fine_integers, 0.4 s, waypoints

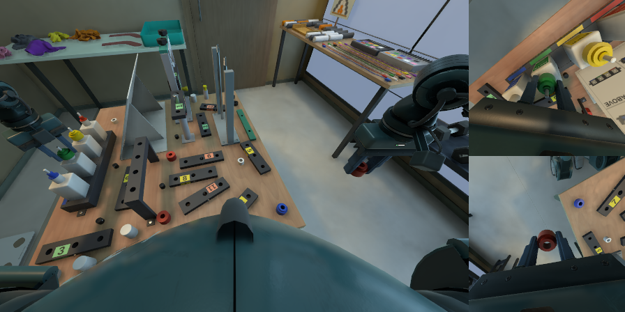R 336 -300 231, 1 0 -100, -1 100 0, 35. L 456 559 146, 0 -1 -100, 84 -54 1, 34. Base. Head 0 50. Camera 106 0 549, 64 0 -77, 0 -100 0
33554,-30016,23069,-119,31350,71,3497,45577,55897,14602,27489,14978,-18,3405,0,0,0,8,8727

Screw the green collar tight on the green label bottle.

33554,-29987,23048,-119,31359,73,0,45661,55872,14609,31304,2281,-16,0,-4,11,0,9,8717
